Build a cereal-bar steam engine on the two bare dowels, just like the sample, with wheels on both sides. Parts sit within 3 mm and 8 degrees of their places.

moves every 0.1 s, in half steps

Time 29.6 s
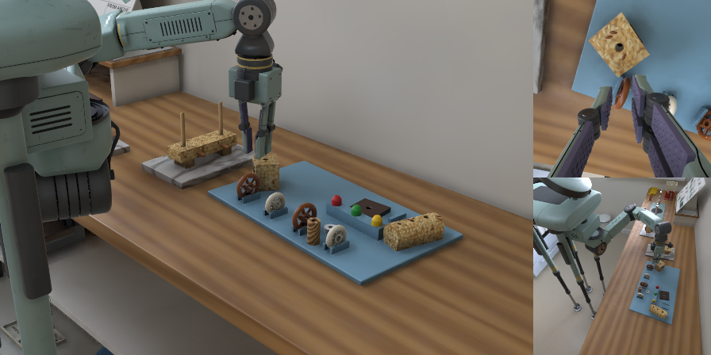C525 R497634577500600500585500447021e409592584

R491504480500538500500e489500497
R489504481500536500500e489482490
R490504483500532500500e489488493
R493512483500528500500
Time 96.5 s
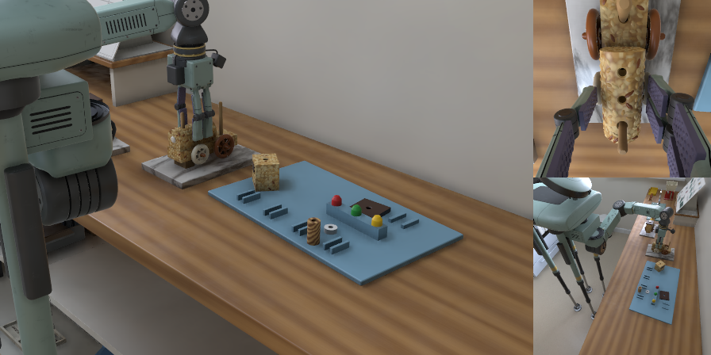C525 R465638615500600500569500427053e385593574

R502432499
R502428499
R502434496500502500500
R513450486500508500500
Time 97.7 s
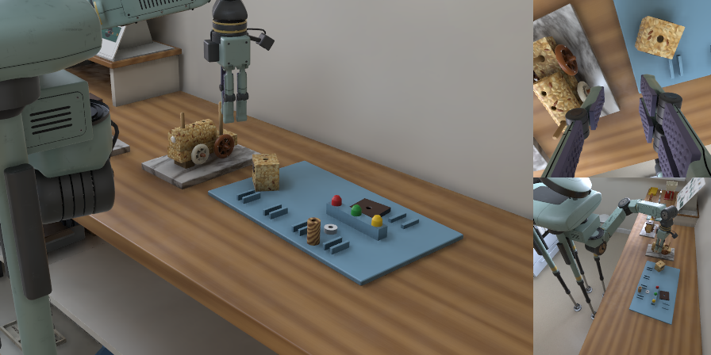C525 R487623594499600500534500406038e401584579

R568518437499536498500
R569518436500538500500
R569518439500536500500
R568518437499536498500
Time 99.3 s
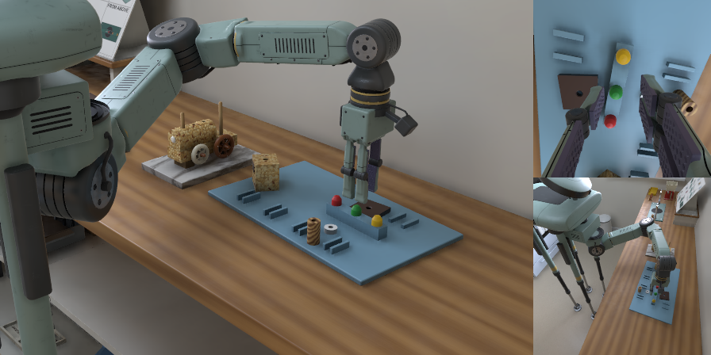C525 R545639541500600500434500425038e465590580

R531528470499516498500
R518528483500510500500
R508524493500504500500
R502514499
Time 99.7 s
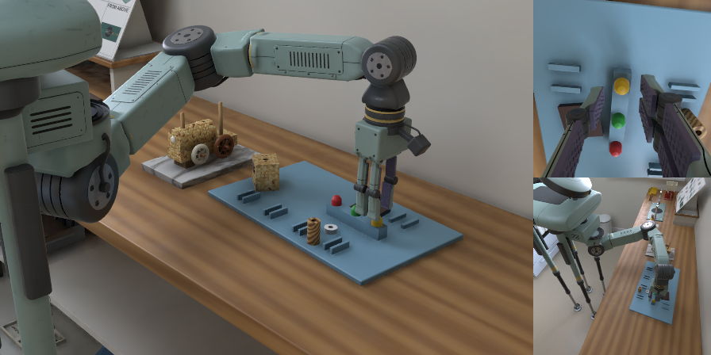C525 R550644536500600500428500431038e470593578

R500504500
hold
hold
R500510500
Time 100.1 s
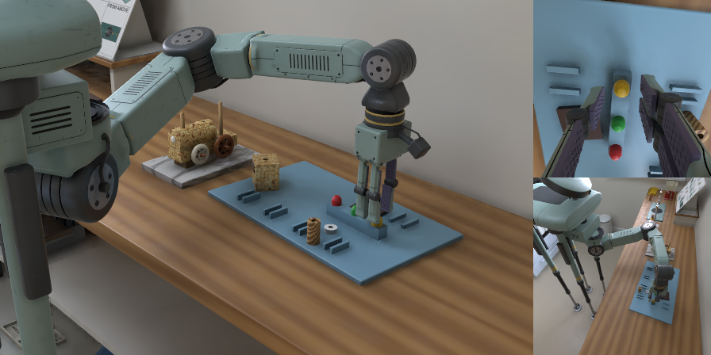C525 R550645536500600500428500431038e470594578

R502520499
R502522499
R502516499
R500510500
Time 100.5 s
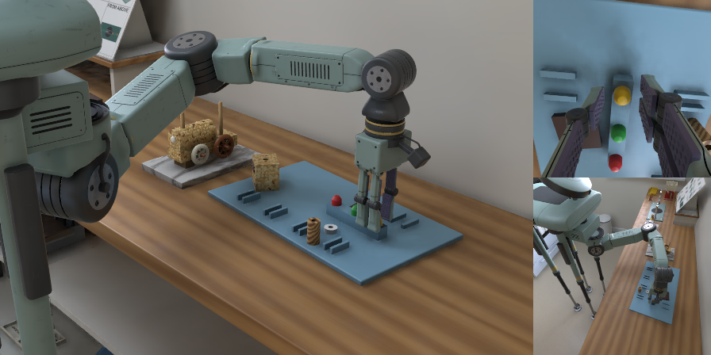C525 R550649536500600500428500431038e471596578

hold
hold
R500500500500502500476
hold
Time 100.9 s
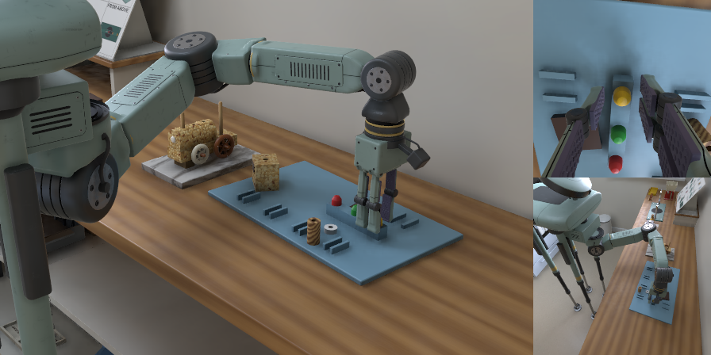C525 R550650536500600500427500432035e471596579

R500500500500500500500
hold
hold
hold
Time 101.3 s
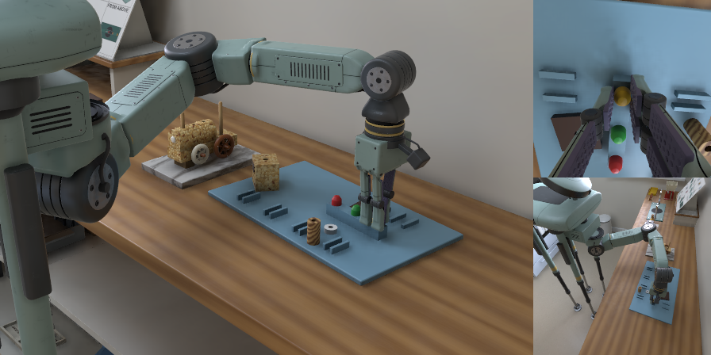C525 R550650536500600500427500431017e471596579

hold
hold
R500498500
R500488500e500502500
R500476500
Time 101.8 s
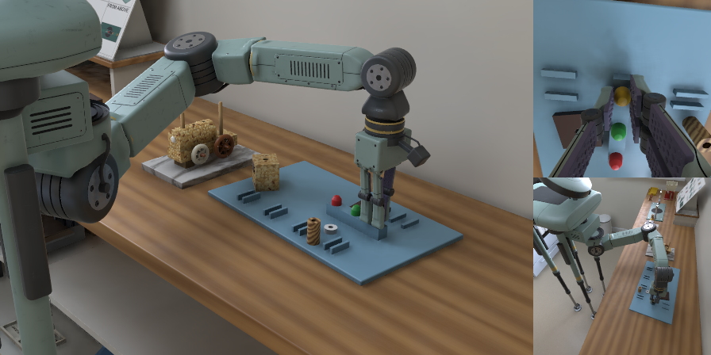C525 R550648536500600500427500431016e471596579

R500462500
R498450501
R494444506500496500500
R486442513500492500500
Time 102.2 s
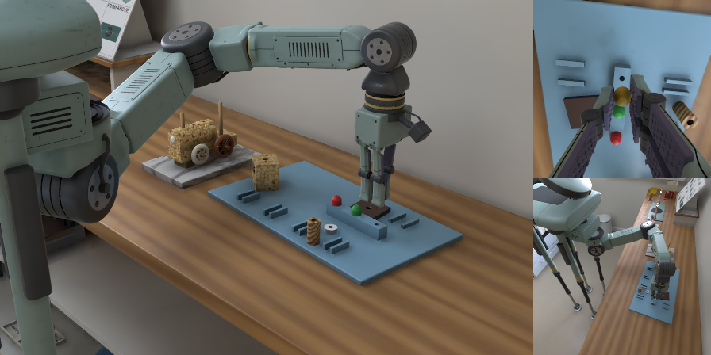C525 R549637537500600500429500430016e470591577

R473454525500486500500
R459470538500480500500
R449484551500472500500
R439486559500466500500
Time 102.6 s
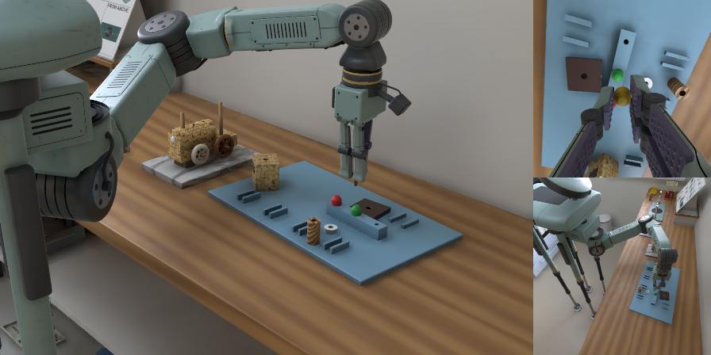C525 R540631546501600500442500419016e460587580

R432486563500464500500
R429484565501462502500
R428484567499462503500
R430486566498462501500
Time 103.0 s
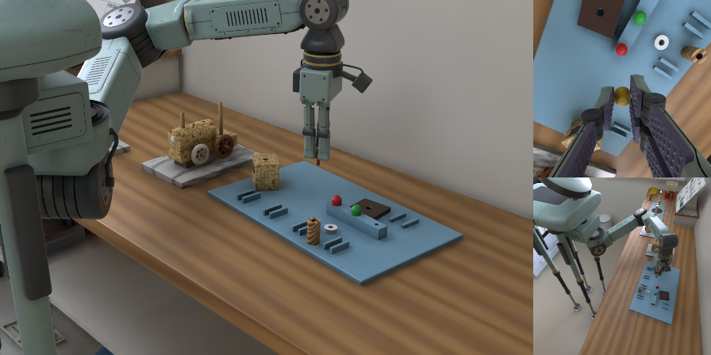C525 R524627561500600500467500405016e441585584

R430486566500462500500
R428486567501462502500
R429484565501464502500
R428486567501462502500
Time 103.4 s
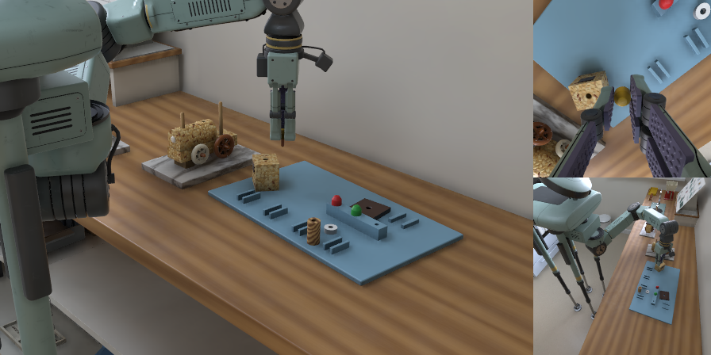C525 R508624575500600500496500400016e423584584

R430486566500462500500
R430484566500462500500
R430484566499464503500
R428486567499462503500
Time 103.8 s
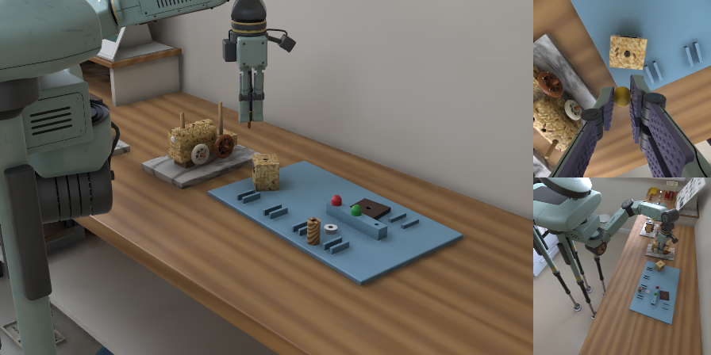C525 R493621590500600500524500403016e408584581

R430486566500462500500
R428486567500462500500
R431486564501464502500
R432486563501464502500
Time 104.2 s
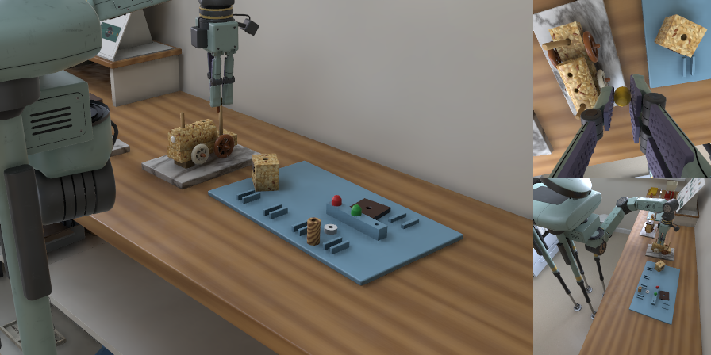C525 R477617604500600499551499414016e397583576

R443488554501470502500
R455492542501476502500
R466498534503480501500
R471504526502484499500
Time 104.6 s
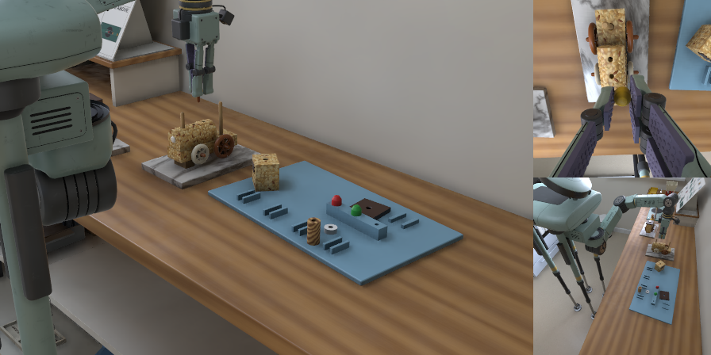C525 R468616613500600500565500424016e392582574

R479512519500490500500
R488518512500494500500
R496512505
hold
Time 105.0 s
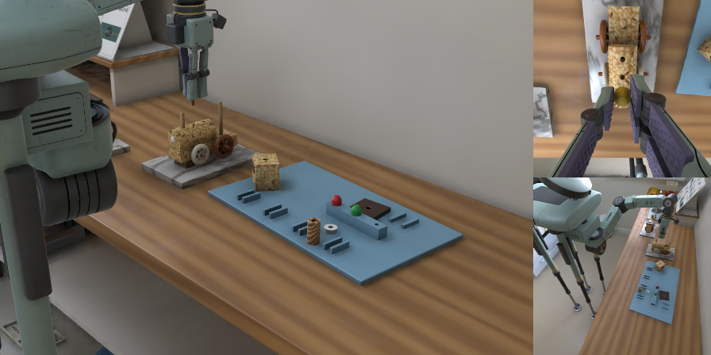C525 R465619616500600500568500427016e390584573

R500500500501500502500
hold
hold
hold
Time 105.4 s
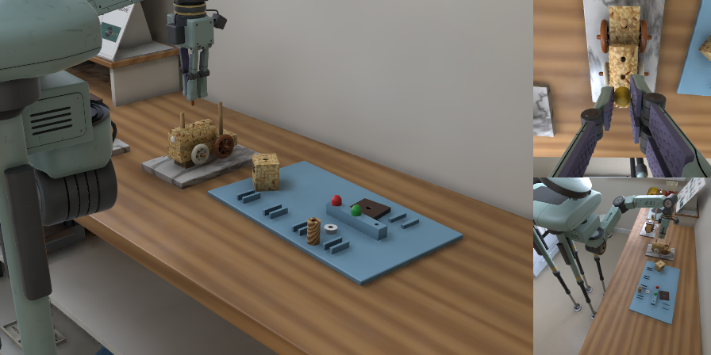C525 R465619616500600500569500427016e390584573

R502514499
R502528499
R502538499
R500540500
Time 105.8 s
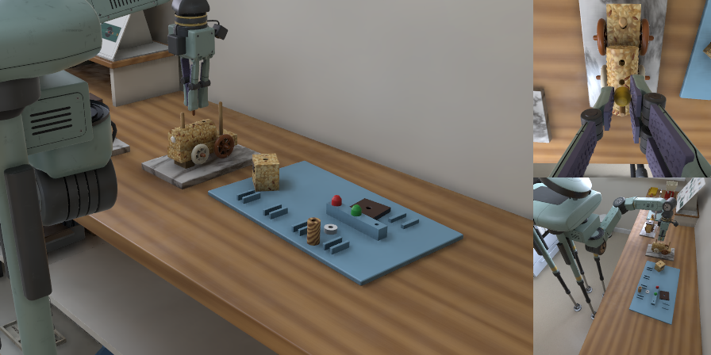C525 R466625615500600500569500427016e389586574

R500534500
R500526500
R500520500
R500518500
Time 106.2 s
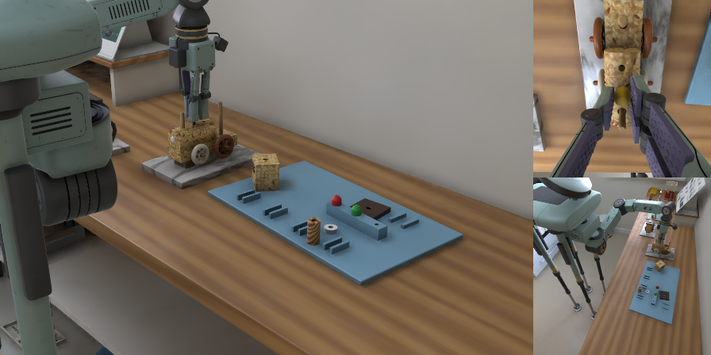C525 R466631615500600500568500427016e388589574

R500516500
R500514500
R500510500
hold
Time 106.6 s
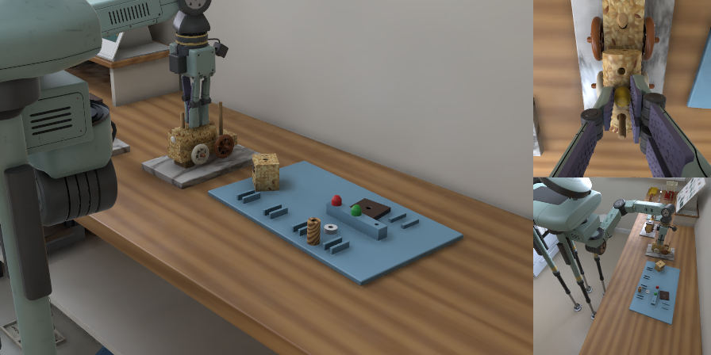C525 R466633615500600500568500427017e387590575

hold
R500500500499500498508
hold
R500500500500500500500
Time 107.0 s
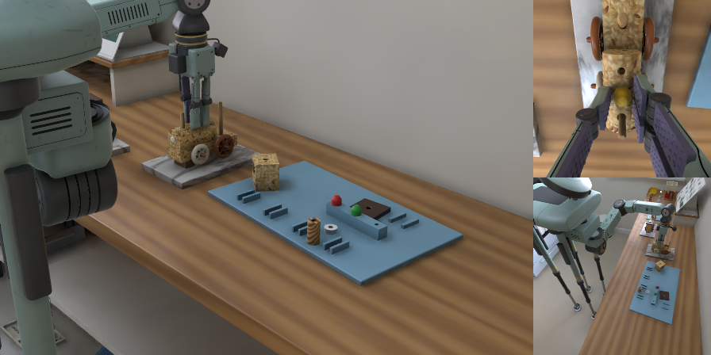C525 R466633615500600500568500427025e387591575

R500500500
hold
hold
R500486500
R500472500
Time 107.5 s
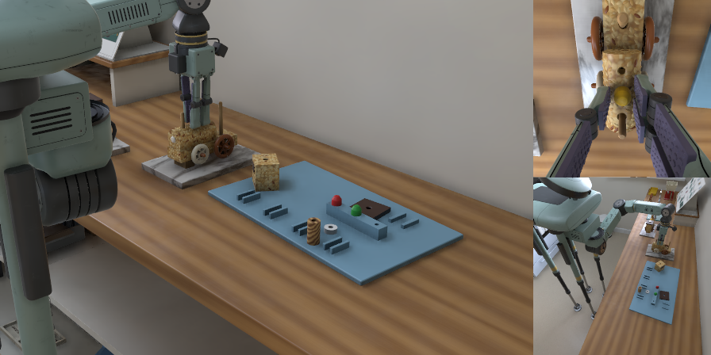C525 R466632615500600500568500427025e387590574

R500454500
R502444499500498500500
R511448491500494500500
R519460482500488500513
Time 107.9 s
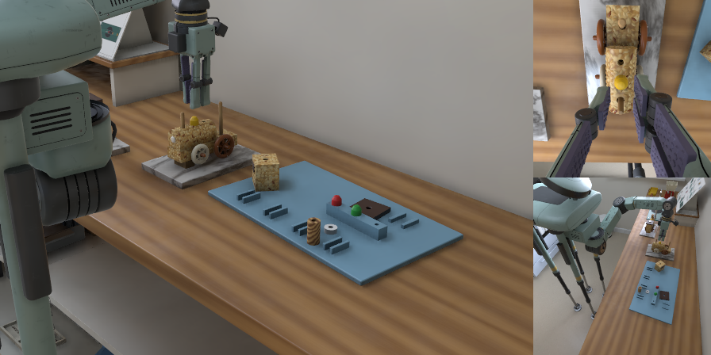C525 R467622615500600500570500429025e390585574

R529482474500484500500
R537500469500480500500e517492506
R549514460500472500500
R556518453500468500500
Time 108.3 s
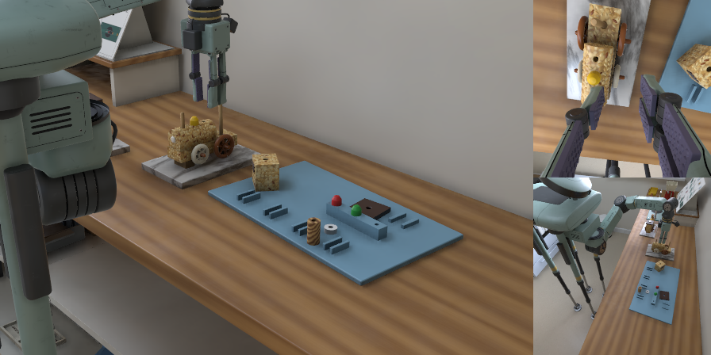C525 R475620608500600500581500441038e394581574

R559520450500466500500
R561520446500464500500e535500517
R563520445499462498500e541512522
R562520448499464498500e542504517
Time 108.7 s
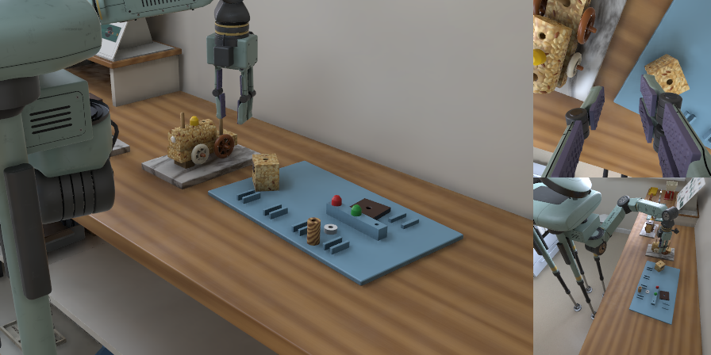C525 R488625596500600501593500464038e401581577

R562520448500464500500e546498515
R562518448500464500500e552510521
R561520446499464498500e552510518
R559520447499464498500e554512517
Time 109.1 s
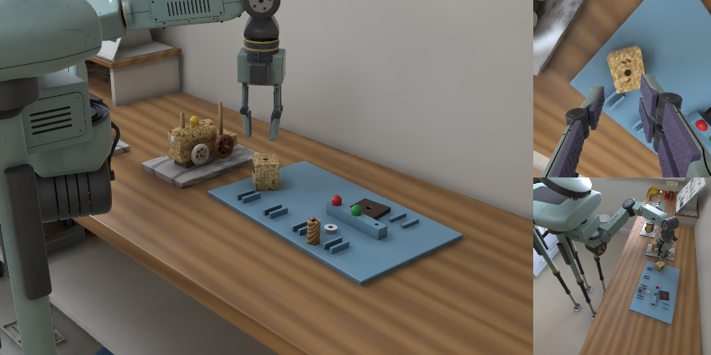C525 R502629584500600500600500491038e413581581

R560518449499464498500e559516519
R562520448499464498500e562506510
R562522448500464500500e564502507
R560518449500464500500e568516509
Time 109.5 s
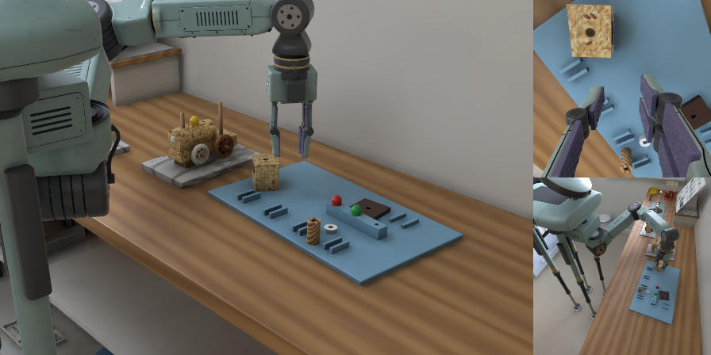C525 R515634573500600500598500518038e426583584

R562518448499464498500e569514506
R559520450499464498500
R552518454500468500500
R542516461500474500500
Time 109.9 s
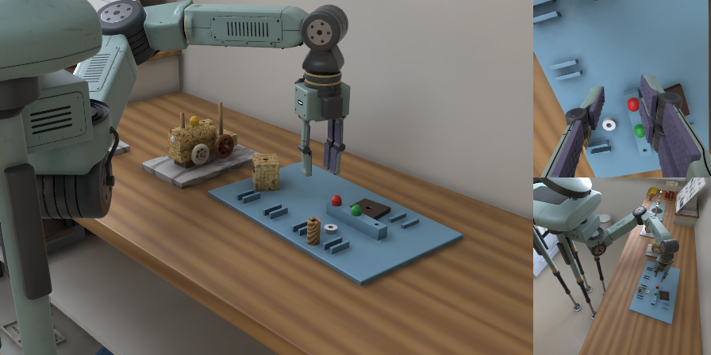C525 R528638562499600500590501543038e441583583

R537522469499480498500
R528528477499484498500
R517528485502490499500
R508524493502496499500
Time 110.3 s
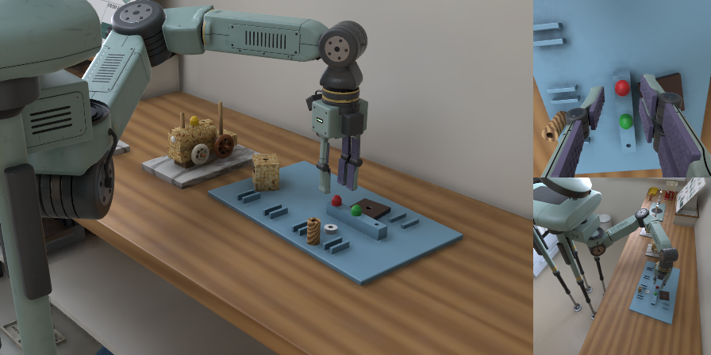C525 R534643556500600500584500554038e448584582

R502514499
R500506500
hold
hold
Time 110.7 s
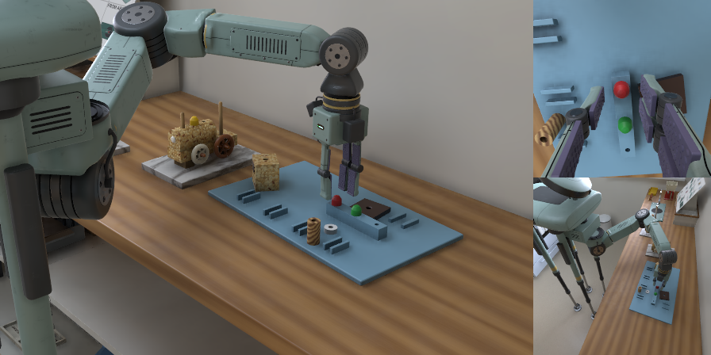C525 R534645556500600500584500555038e448584583

R500510500
R499518498
R499520498
R500516500
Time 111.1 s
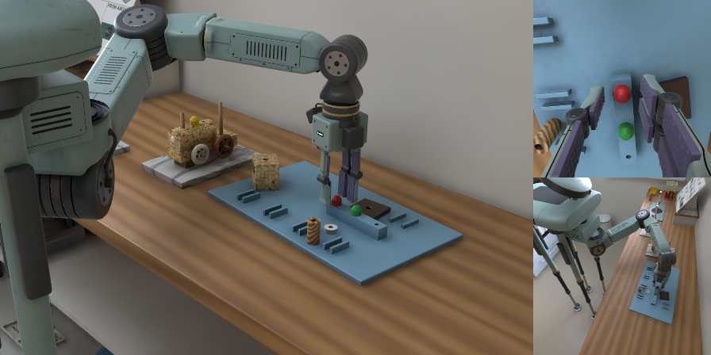C525 R534649556500600500584500555038e448585583

R500510500
hold
hold
R500498500500500500476
hold
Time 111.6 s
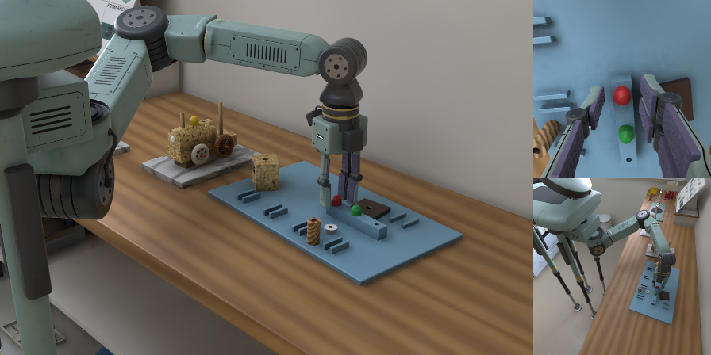C525 R534649556500600500584500555038e448586583

hold
hold
hold
hold
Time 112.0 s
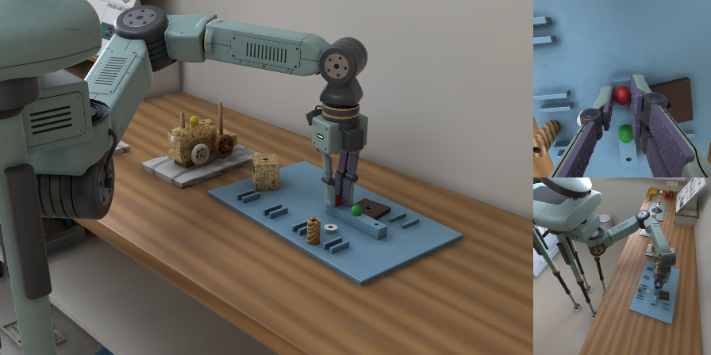C525 R534649556500600500584500555017e448586583

hold
hold
hold
R500490500
R500478500
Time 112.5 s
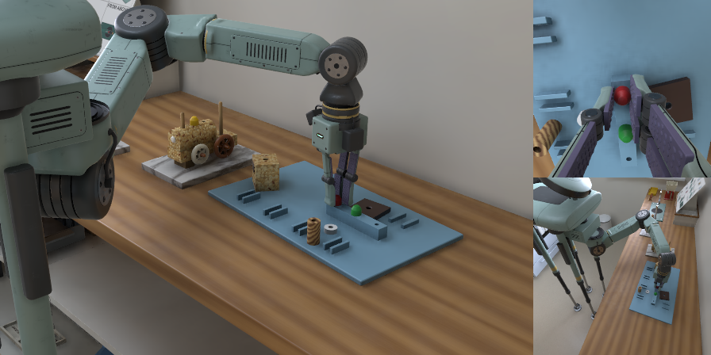C525 R534649556500600500584500554016e448586583

R500464500
R498454501e498492497
R496446505500502500500e500510504
R492446509498504501500e497512506
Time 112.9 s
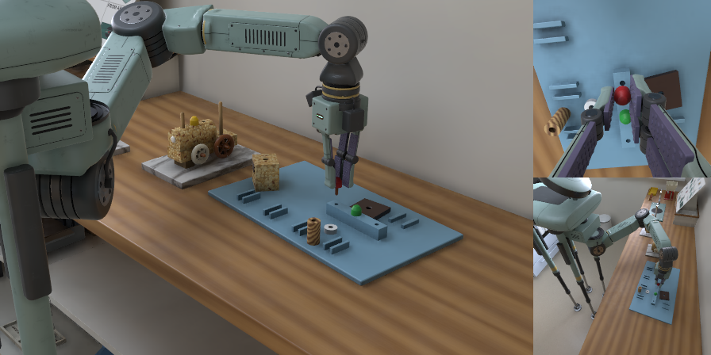C525 R534639556500600500584499554016e448585583

R480454521498510501500e481502504
R466466534500518500500e464500505
R453476546500524500500
R446482555500528500500
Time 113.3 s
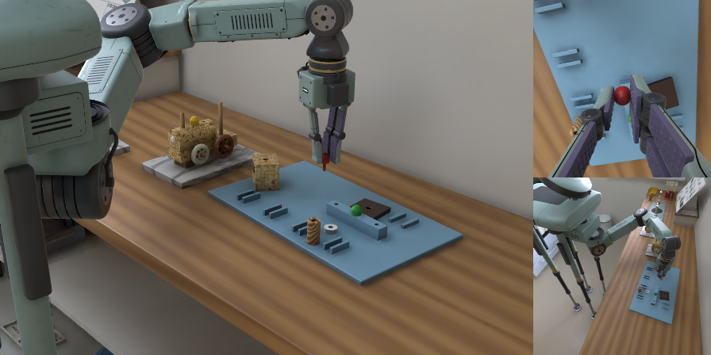C525 R527631563500600500590500543016e440585584

R439484563501532502500e431500505
R433482567501534502500
R429480569500536500500
R429482569500536500500
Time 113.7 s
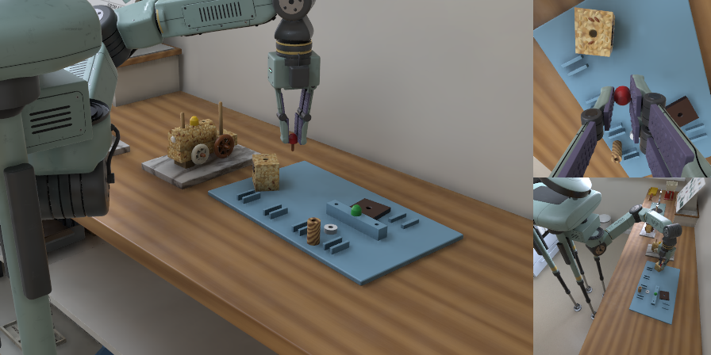C525 R513627578501600500598499519016e425587585

R429482569501536502500
R431482568501536502500e442504492
R432480570501536502500e442486483
R432480570501536502500e443478478
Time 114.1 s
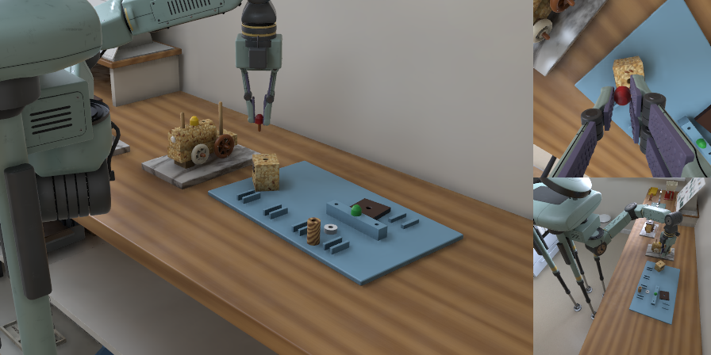C525 R497622593500600500600500492016e411588583

R431480568500536500500
R431482568500536500500e456492484
R434482566501536502500e461484481
R438482561501534502500e470490485
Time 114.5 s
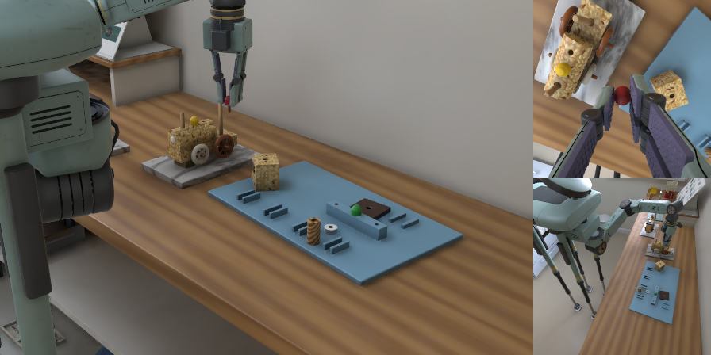C525 R482618608500600500594500466016e401585580

R450486550500526500500
R462492538500520500500
R468498533501516502500
R474504527503514501500e489494493
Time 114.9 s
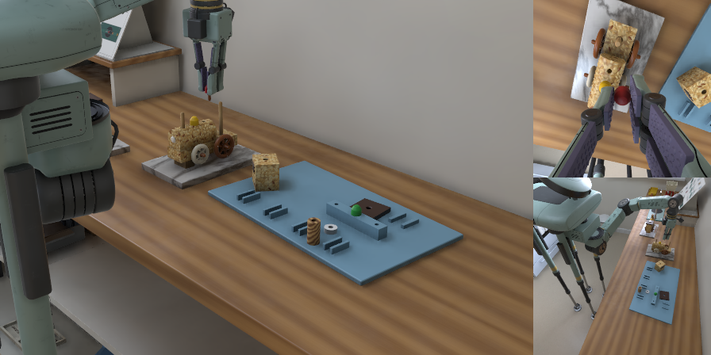C525 R473616617500600499587500450016e398586579

R483512519503510501500e487488489
R490516511500506500500e491492492
R496512505500502500500
hold
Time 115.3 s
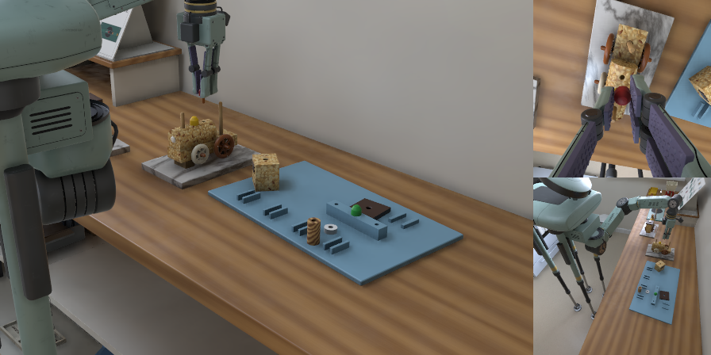C525 R470619620500600500584500446016e396585577

hold
hold
hold
R499514498
R499528498
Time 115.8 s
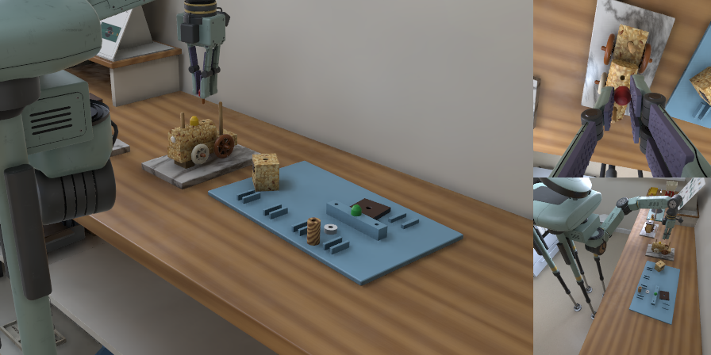C525 R470620620500600500584500446016e395585577

R499538498
R500540500
R500536500
R500524500
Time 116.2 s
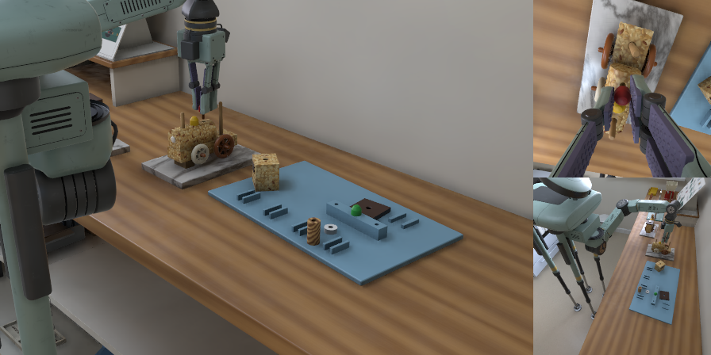C525 R470628620500600500584500446016e393589577

R500518500
R500518500
R500518500
R500516500
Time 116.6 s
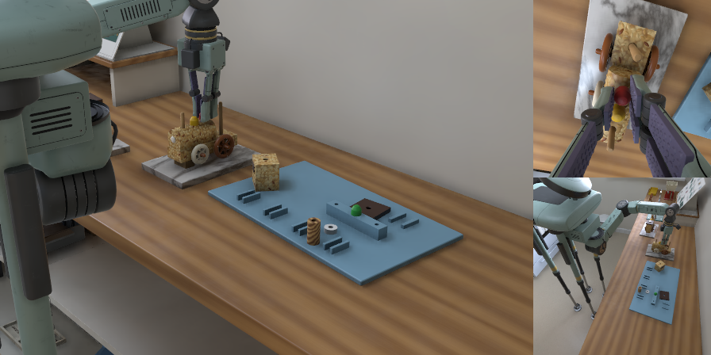C525 R470632620500600500584500446016e393591578

hold
R500502500
R500502500
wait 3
R500500500500500500508
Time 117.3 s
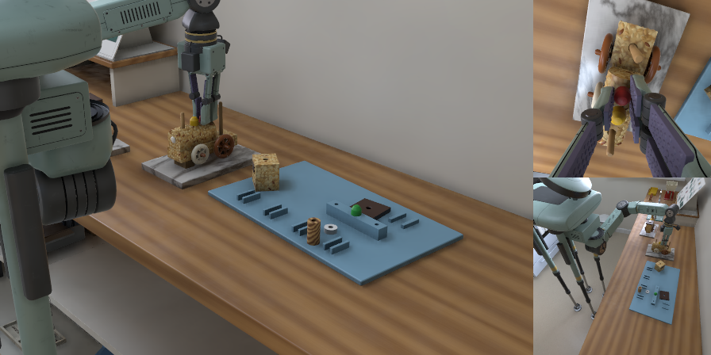C525 R470633620500600500584500446016e392592578

hold
hold
hold
hold
hold
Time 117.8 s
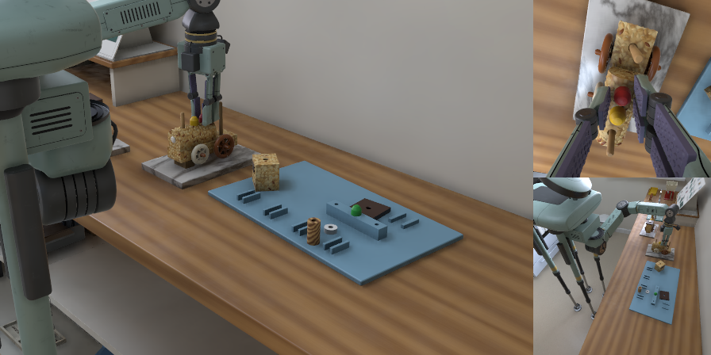C525 R470633620500600500584500446024e392592578

R500488500
R500472500
R502452499
R502444496
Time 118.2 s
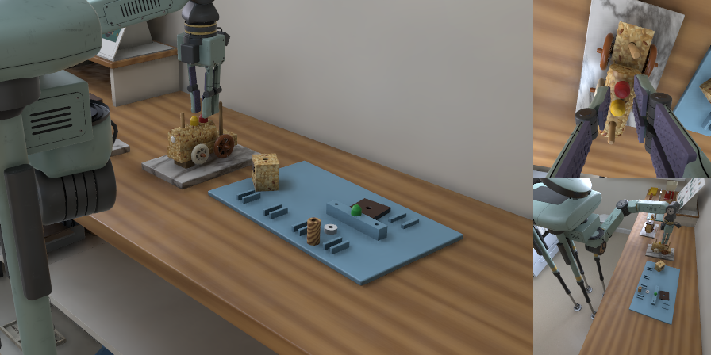C525 R470627620500600500584500446024e393589577

R508448486
R517460474500500500516
R524482458
R530502448
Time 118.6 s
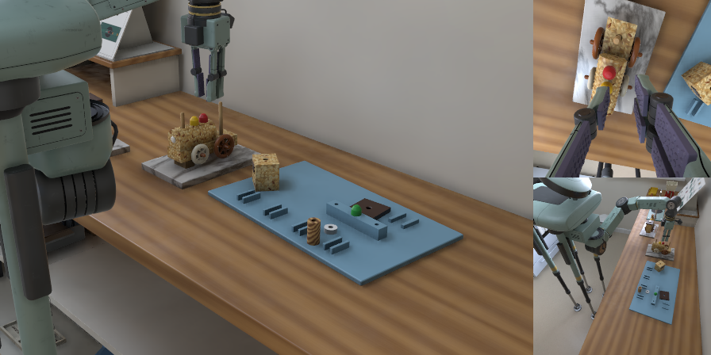C525 R474619614500600500584500446029e395584576

R540514433
R547518422
R553520412
R552522410
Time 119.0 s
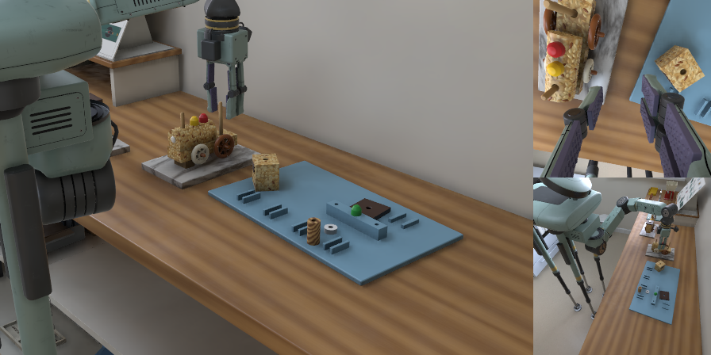C525 R483623597500600501584501446040e398582577

R553522409
R555522408
R554520411
R555522408e554510522
